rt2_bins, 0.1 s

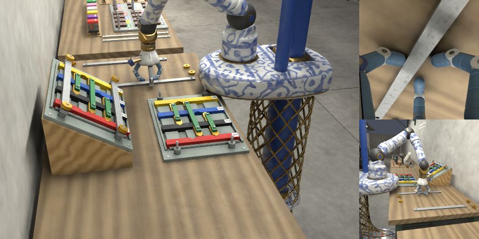R 414 -82 -1, 0 2 -100, 4 -100 -2, 41, tips 0 -31 133, 24 14 132, -23 14 132. Base. Camera 584 1561 784, -15 -85 -51, -98 18 0

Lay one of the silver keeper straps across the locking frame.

0 128 128 128 128 128 128 189 128 128 128 127 128 128 129 127 128 128 128 128
